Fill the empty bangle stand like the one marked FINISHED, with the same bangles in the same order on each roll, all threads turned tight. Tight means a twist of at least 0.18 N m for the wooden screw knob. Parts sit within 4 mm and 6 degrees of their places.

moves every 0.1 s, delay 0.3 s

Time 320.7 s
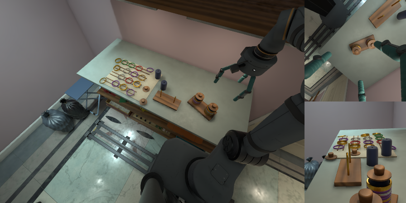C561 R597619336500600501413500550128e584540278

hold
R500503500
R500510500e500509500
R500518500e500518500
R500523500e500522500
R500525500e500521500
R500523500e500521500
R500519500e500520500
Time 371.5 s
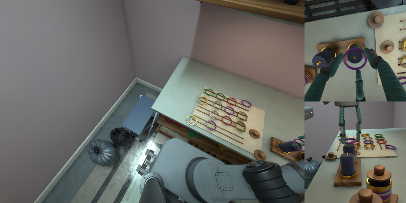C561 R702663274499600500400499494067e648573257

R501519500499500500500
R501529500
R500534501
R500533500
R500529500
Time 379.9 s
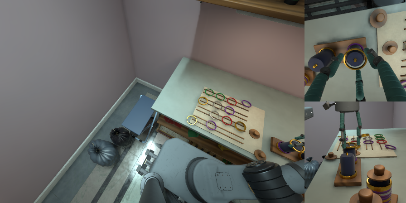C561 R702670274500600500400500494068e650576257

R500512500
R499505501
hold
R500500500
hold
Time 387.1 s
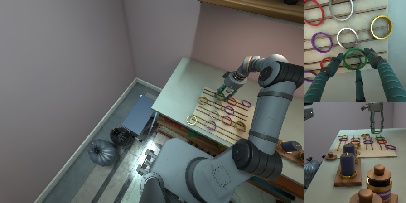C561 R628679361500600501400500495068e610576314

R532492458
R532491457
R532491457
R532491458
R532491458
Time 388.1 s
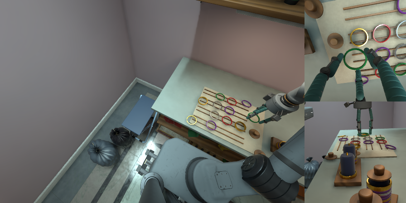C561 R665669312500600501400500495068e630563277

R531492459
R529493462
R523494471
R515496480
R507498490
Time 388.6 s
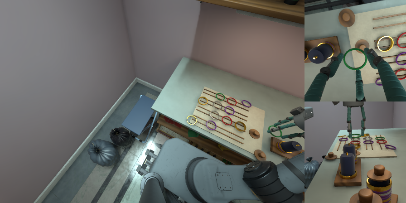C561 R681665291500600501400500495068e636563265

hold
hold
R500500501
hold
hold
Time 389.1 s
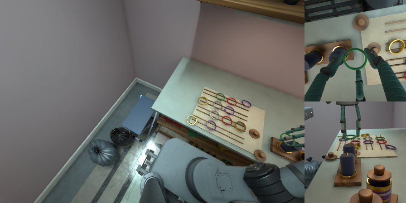C561 R688663281500600500400500495068e639564259

B500496500
B500486500
B500471500
B500458500
B500448500
B500442500
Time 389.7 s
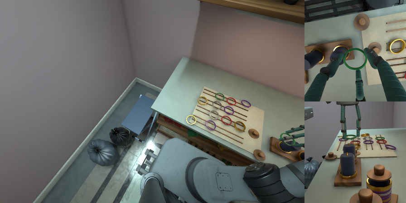C561 R688662281501600500400501495068e642564258

R500500500500500501500 B500441500
R500500500 B500445500
B499454500
B499466500
R497498501500500499500 B501479500
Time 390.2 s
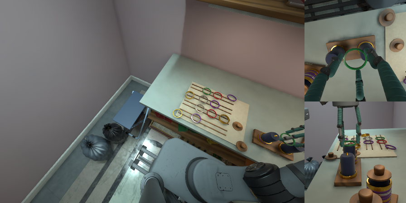C561 R688663281500600500400500495068e640564259

R498499502
hold
hold
hold
hold
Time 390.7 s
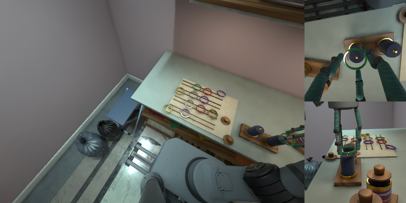C561 R687663281499600500400499495068e639564259

hold
hold
R499509500499500500500
R499519501
R500529501499500499500
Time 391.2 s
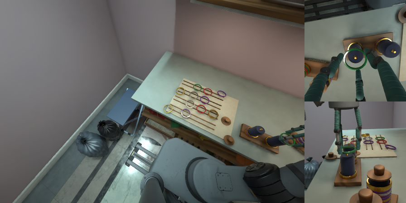C561 R688663281500600500400500495068e640564259

R500534500
R499534500
R500530500
R500522500
R500513499
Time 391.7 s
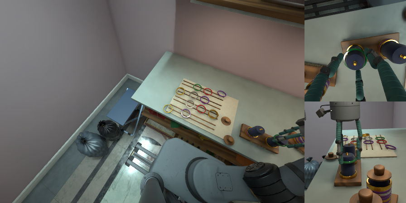C561 R688676282500600498400500495068e644571262

R500506500
R500502500
hold
hold
R500500500500500500510
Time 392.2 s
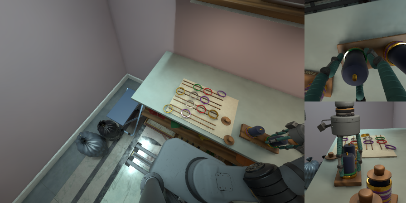C561 R688685282501600499400500495068e646575263

R500500500500500500508
hold
hold
hold
hold
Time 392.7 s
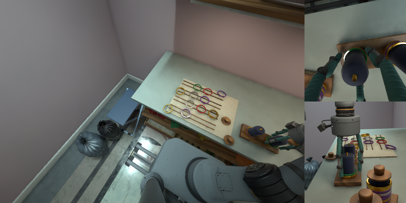C561 R688685282501600499400501495076e646575263

R500487500
R500474500
R499460500
R497454502500499501500
R486459509500496501500
R472471517500493501500
R461484524499490500500
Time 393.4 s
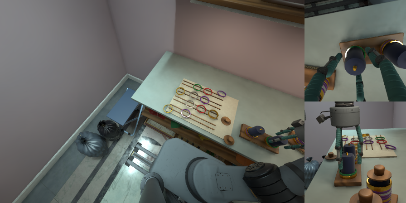C561 R687672282501600499400501495076e641566261

R456494527499489500500
R454500528500488501500
R454501528500488501500
R455501527500489501500e478493512
R454502528500489501500
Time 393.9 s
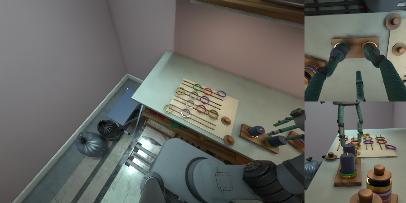C561 R670661293501600499402501479076e627555266

R455506526500489501500
R456510527500488501500
R457513527500488501500
R457515526501489501500
R457516525501489501500
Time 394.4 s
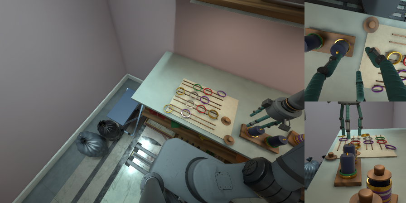C561 R647663307501600499408501460076e617552273

R457517526500489501500
R456517527500489501500
R457516526501489500500
R458516525501489500500
R458516525500489501500
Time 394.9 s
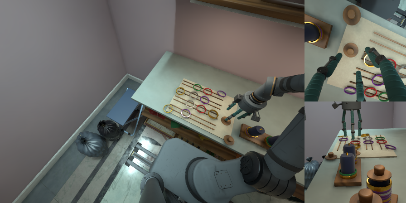C561 R623671322500600499419500441076e607554286

R458516526500489501500e477513525
R462514524501490500500e478514519
R470511518501492500500e482511515
R480507512501495501500e489506511
R490504507e495502506
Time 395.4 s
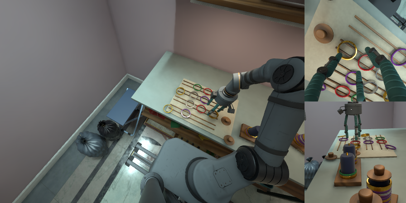C561 R600680336500600499433500425076e595560301

hold
hold
hold
R502509500
R502517500
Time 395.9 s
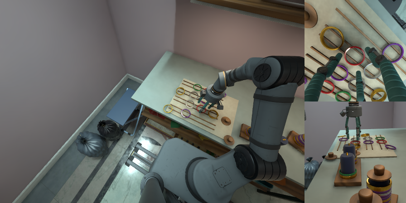C561 R590684342500600500440500420076e589563307

R502516500
R501510500
R500505500
hold
hold
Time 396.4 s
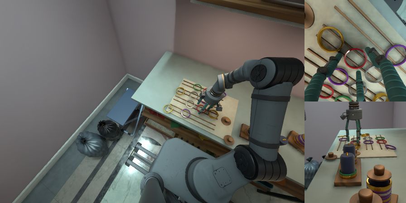C561 R591689342500600500440500420076e590567309

R500500500500500500488
hold
hold
hold
hold
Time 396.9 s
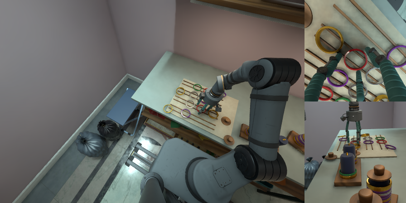C561 R591691342500600500440500420074e590567310

hold
R502488499500500500496
R506477496
R519475488500501500500
R532479480500502500500
R540482476499503500500
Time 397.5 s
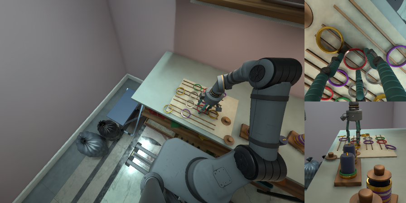C561 R591689342500600500440500420067e590566309

R542484474499503500500
R542485474500503500500
R542485474500503500500
R543485475499504499500
R543485475499504499500
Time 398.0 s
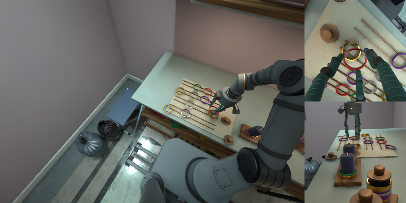C561 R608677331500600500437500422066e600557295

R542485475499503500500
R541486474500503500500
R543486474500503499500
R543487474500503499500
R543490475499503500500
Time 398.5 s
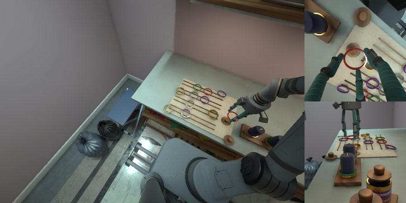C561 R631669317499600500432500426066e611553281

R543494475499503500500
R544497474500503499500
R544499473500503499500
R544500473500504499500
R544501474500504499500
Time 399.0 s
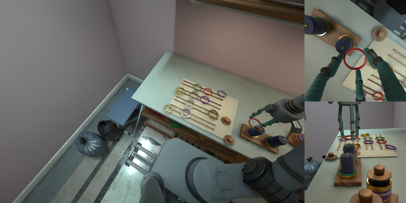C561 R654663303499600500428499430066e621554270

R543501474500503499500
R540501476500503499500
R531501481
R521502488500501499500
R510501495
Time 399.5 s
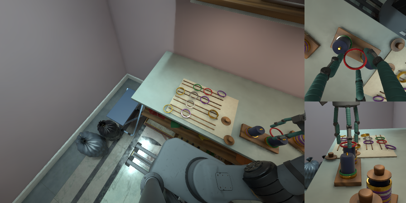C561 R678662288499600500424500435066e634560262

hold
hold
hold
R500500500
hold
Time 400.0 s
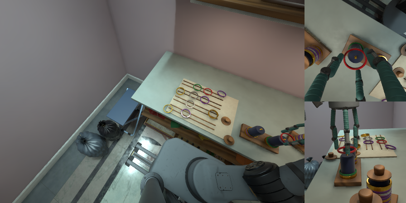C561 R688663282500600500423500437066e640564260

R499505500
R499513501499500500500
R499522501e506512502
R499529500
R499532499
R500530500
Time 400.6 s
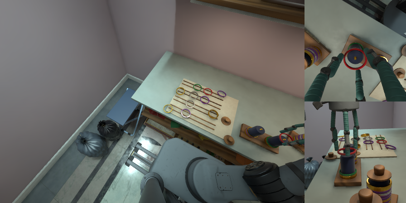C561 R688667282500600499423500437066e641567261

R500524500
R500517500500500500500
R500509500
R500503500
hold
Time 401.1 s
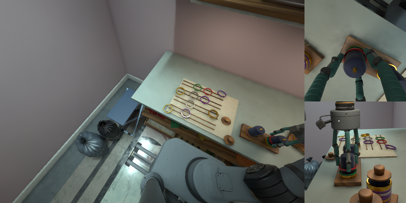C561 R688681282500600499423499437066e645573262

hold
R500500500500500500510
R500500500500500500509
hold
hold
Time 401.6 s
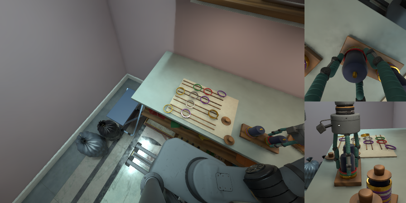C561 R688683282500600499423499437066e646574262

hold
hold
R500488500
R500474500
R499462500
R495456502
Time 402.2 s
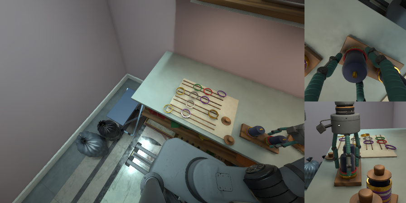C561 R688683282500600499423499437076e646574262

R481463508500500500500
R466475514500500499500
R456488517
R452496518499500499500
R451500519499500499500
